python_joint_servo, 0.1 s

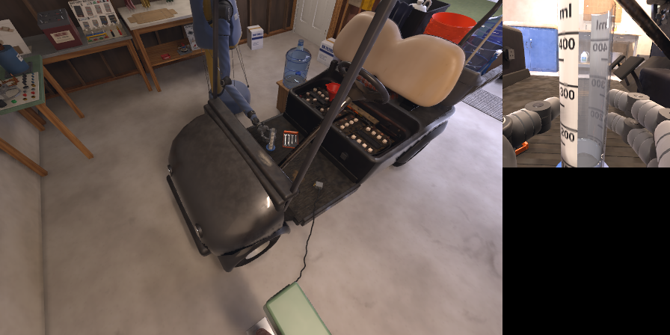R joints 1 23 29 59 17 12 114, 642 -1002 429, 66 -75 0, -75 -66 -1, 50, tips 0 -39 176, 15 33 178, -15 34 178. Torso joints 515. Base. Camera 685 -2346 1822, -10 58 -81, 99 16 0
arm.servo_j([0.016, 0.406, 0.512, 1.031, 0.290, 0.206, 1.994])
arm.gripper.move(0.050)
arm.move_thumb(0.000, -0.039, 0.176)
arm.move_index(0.015, 0.033, 0.178)
arm.move_middle(-0.015, 0.034, 0.178)
torso.move(0.515)
base.move(0.000, 0.000, 0.000)

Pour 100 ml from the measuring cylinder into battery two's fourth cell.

arm.servo_j([-0.017, 0.415, 0.503, 1.117, 0.297, 0.139, 2.004])
arm.gripper.move(0.035)
arm.move_thumb(0.000, -0.012, 0.168)
arm.move_index(0.015, 0.010, 0.171)
arm.move_middle(-0.015, 0.009, 0.170)
